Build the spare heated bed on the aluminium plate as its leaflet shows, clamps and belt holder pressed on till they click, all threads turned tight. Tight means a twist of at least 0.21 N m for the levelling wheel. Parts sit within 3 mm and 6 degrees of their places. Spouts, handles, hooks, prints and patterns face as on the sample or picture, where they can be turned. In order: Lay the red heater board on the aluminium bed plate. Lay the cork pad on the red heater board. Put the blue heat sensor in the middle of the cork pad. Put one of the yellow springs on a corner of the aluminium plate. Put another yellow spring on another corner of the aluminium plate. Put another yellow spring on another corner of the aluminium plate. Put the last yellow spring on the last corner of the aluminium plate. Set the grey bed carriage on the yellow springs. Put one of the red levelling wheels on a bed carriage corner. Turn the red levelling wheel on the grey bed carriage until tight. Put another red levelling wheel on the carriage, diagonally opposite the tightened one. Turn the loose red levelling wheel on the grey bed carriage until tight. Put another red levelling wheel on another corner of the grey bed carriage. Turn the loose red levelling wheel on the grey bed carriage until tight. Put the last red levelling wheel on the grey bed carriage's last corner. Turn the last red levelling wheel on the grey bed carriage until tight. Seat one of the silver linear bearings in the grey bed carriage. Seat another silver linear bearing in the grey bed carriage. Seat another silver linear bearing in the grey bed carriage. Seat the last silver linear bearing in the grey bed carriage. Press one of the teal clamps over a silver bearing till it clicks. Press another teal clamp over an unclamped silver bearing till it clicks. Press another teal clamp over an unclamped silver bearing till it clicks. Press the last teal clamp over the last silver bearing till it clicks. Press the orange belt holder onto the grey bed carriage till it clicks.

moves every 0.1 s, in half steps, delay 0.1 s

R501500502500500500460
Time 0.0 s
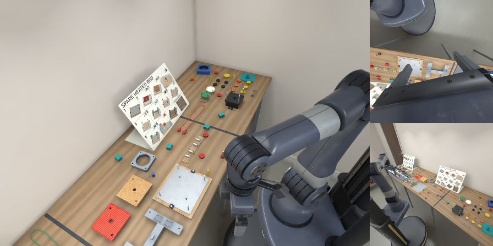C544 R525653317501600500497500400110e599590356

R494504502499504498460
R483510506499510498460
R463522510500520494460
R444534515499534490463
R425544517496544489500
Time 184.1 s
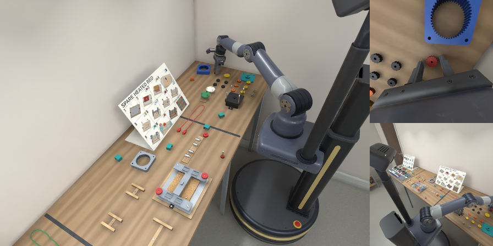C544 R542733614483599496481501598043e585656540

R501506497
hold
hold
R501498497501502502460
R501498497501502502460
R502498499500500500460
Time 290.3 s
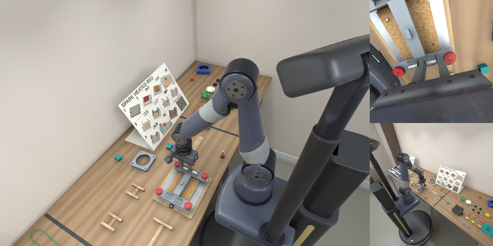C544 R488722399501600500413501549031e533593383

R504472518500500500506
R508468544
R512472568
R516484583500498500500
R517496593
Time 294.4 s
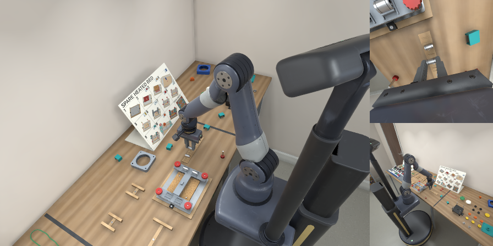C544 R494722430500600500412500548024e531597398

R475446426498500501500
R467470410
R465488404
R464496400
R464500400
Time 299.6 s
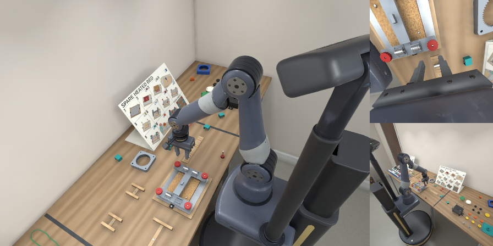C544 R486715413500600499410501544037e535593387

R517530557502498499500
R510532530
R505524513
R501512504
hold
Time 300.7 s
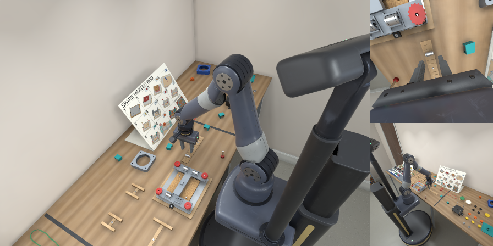C544 R490724426500600500410500543037e530597396

R500536494
R501530496
R501520497
hold
hold
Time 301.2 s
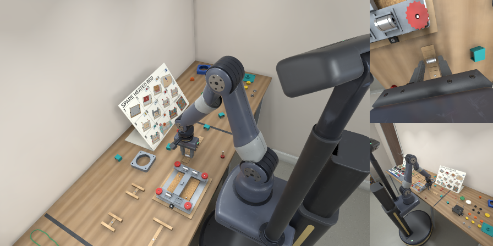C544 R490731424500600500410500543037e524600399

R501498502501500502493
hold
R500500500500500500493
R500500500500500500493
R502500499500500500493
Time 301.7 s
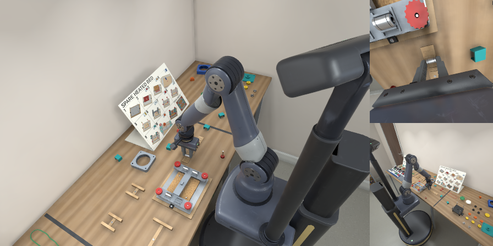C544 R490732424500600500410500543026e524600399

hold
hold
R500498500500500500493
R500498500500500500504
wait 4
R502486499
R502468499
R501444496
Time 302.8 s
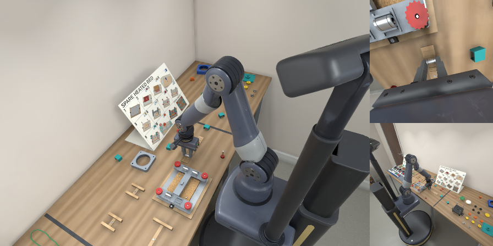C544 R490730424500600500410500543024e525599398

R499426484
R496428457
R492446433500502500500
R490468415
R489484405498502501500
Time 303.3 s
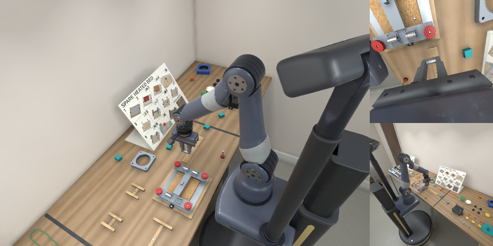C544 R489714416500600501410500544024e538593386

R487494401498502501500
R487498399498504501500
R487500401
R487502401498502501500
R485504400498502501500
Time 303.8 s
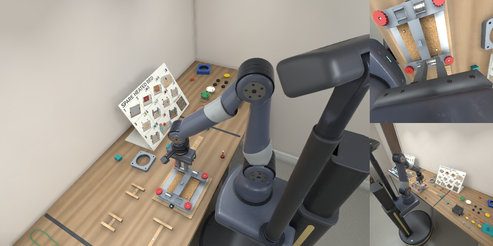C544 R485712389500600501411500546024e542591377

R485508401497502499500
R489514411497502499500
R491520423498502501500
R493524449
R495524474498502501500
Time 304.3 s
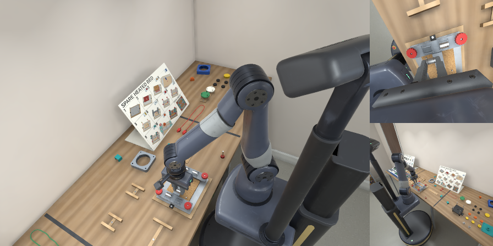C544 R482715365500600501412500548024e537592371

R497516491
hold
hold
hold
R501504502
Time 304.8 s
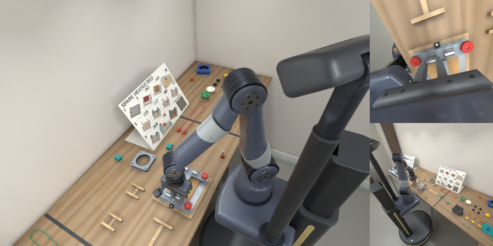C544 R481718361500600500413500548024e533593370

R501510502
R501512502
R501510502
R501510502
R501508502
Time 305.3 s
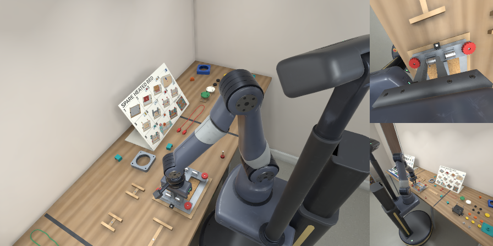C544 R481721361500600500413500548024e531594369

R501506502
R503504501
R503502501
hold
hold
R501500502500500500510
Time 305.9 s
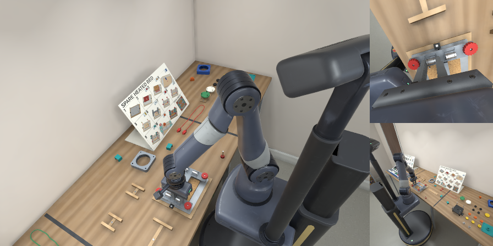C544 R481722361500600500413500549024e529594369

R501500502500500500507
hold
hold
R499490503
R497476503
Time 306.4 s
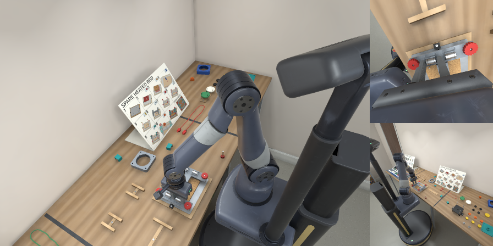C544 R481722361500600500413500549031e529594369

R480468517500502500513
R455470541
R433476559500504500500
R421486567500506500500
R418494568500506500500
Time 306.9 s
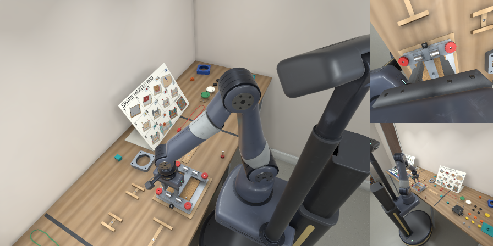C544 R472715369500600500413500550044e529594372

R416498571500504500500
R416500571501504502500
R418500570501504502500
R418500570501504502500
R416498571503506501500
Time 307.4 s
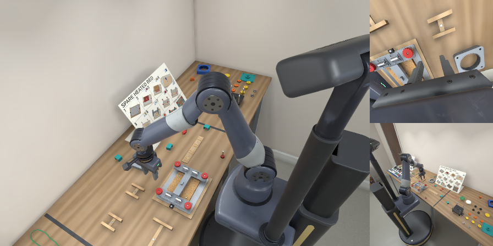C544 R449715388500600499416501554044e513602380

R418498568502506499500
R418498568500504500500
R419500568501504502500
R418500570501504502500
R418502568501506502500
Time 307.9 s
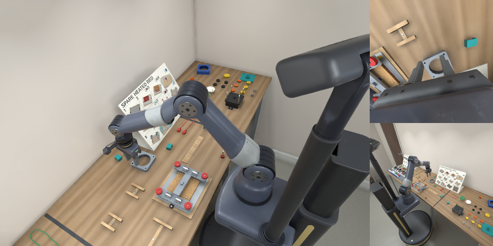C544 R426715407501600500418501558044e497615389

R418506568501506502500
R428514561501504502500
R438526553
R457532536501502502500
R480534517
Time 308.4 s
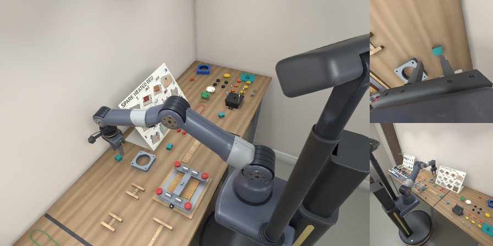C544 R405719424501600499421501561044e482637399

R493526504
hold
hold
hold
R503498501
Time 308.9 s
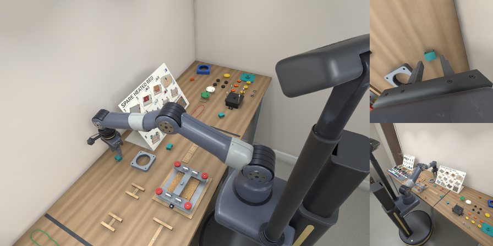C544 R402725426500600500421500561044e479643400

R502504499
R503514497
R502526495500498500500
R503534497
R501532497500498500500
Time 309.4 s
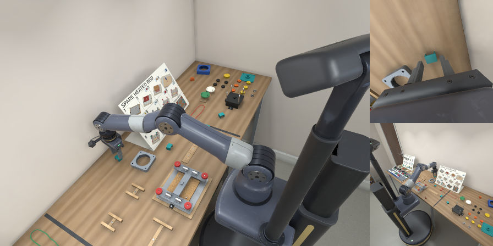C544 R402729426500600500421500561044e479644400

R502522499
R502510499
hold
hold
R503500501500500500460
R503500501500500500460
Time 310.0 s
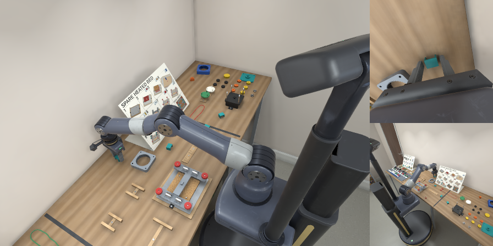C544 R402733425500600500420500560044e478646400

R503498501500500500460
hold
R502498499
hold
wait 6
R504482499
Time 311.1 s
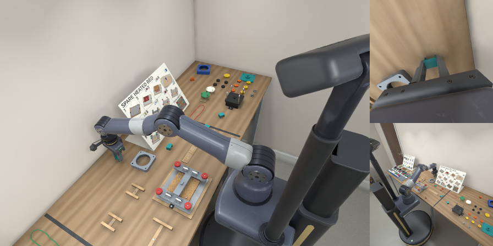C544 R402733425500600500420500560029e478647400

R504462499
R508434497501496502500
R514418491500492500500
R533422474500478500500
R553440457500464500500
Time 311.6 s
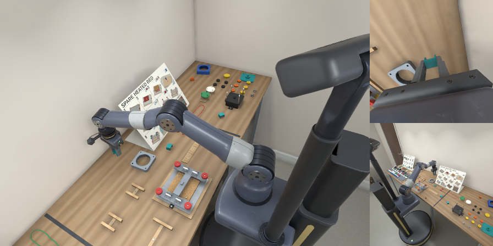C544 R404719424500600500417500556029e481639399

R570462445500452500500
R578484438499446498500
R581496432499444498500
R582498432500444500500
R582498432500444500500
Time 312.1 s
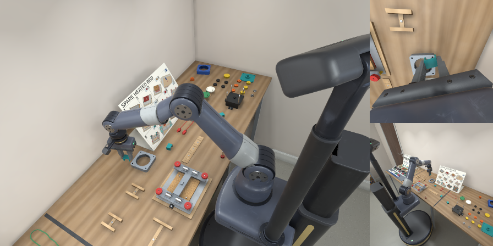C544 R423713407500600500401500512029e495617390

R584498431499442498500
R583500434499442498500
R583500434500442500500
R584498431500442500500
R582498432499444498500
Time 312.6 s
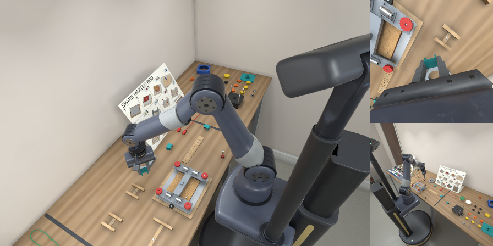C544 R445713389499600500409499458029e511603381

R582500432499444498500
R579502435500444500500
R575508441500448500500
R565514448499456498500
R545520464499470498500
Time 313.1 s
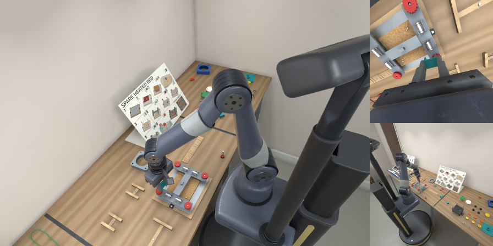C544 R467714371500600500442500419029e525595373

R523520482500484500500
R510514492
R504504499498498501500
hold
R501498502500500500500
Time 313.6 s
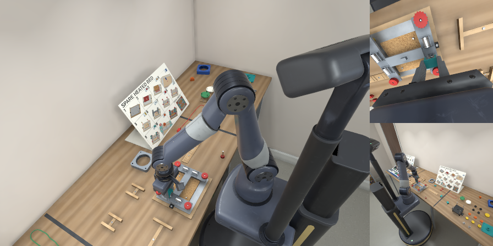C544 R471718367500600500452500412029e527595371

hold
hold
R499504503
R498508501
R496510501
